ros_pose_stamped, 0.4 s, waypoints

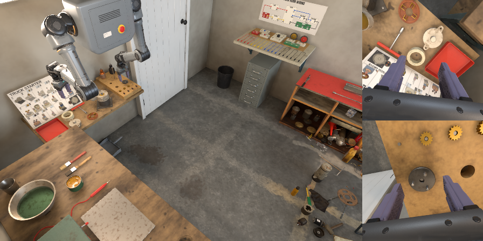R 332 -282 82, 0 0 -100, 0 100 0, 72. L 248 265 278, 1 -1 -100, -45 89 -1, 60. Base. Camera -1149 679 1266, 45 -54 -72, -76 -65 1
right_pose: {position: {x: 0.3317, y: -0.2822, z: 0.0821}, orientation: {x: -0.002, y: -1.000, z: 0.002, w: 0.000}}
right_gripper: {position: 0.0716}
left_pose: {position: {x: 0.2485, y: 0.2653, z: 0.2776}, orientation: {x: -0.230, y: 0.973, z: -0.003, w: 0.002}}
left_gripper: {position: 0.0598}
base: {forward: 0.0000, left: 0.0000, turn_left: 0.000}

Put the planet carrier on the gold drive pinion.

right_pose: {position: {x: 0.3328, y: -0.2849, z: 0.0499}, orientation: {x: -0.003, y: -1.000, z: -0.004, w: 0.000}}
left_pose: {position: {x: 0.2487, y: 0.2654, z: 0.2772}, orientation: {x: -0.232, y: 0.973, z: -0.002, w: 0.002}}
base: {forward: 0.0001, left: -0.0001, turn_left: 0.000}
